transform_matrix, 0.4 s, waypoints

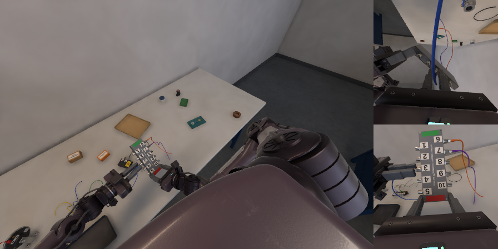R 400 -83 175, 82 36 -44, 30 -93 -21, 60. L 446 -18 233, 29 -94 -20, 96 29 2, 14. Camera 116 -46 846, 50 -38 -78, -60 -80 0
right matrix: 0.481 0.300 0.824 0.400 -0.040 -0.931 0.363 -0.083 0.876 -0.207 -0.436 0.175; gripper: 0.060
left matrix: -0.040 0.956 0.291 0.446 0.193 0.293 -0.936 -0.018 -0.980 0.019 -0.196 0.233; gripper: 0.014

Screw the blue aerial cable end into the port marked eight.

right matrix: 0.482 0.301 0.823 0.400 -0.034 -0.932 0.361 -0.083 0.876 -0.202 -0.439 0.176; gripper: 0.050
left matrix: 0.759 0.580 0.296 0.446 0.356 0.011 -0.934 -0.017 -0.546 0.814 -0.198 0.233
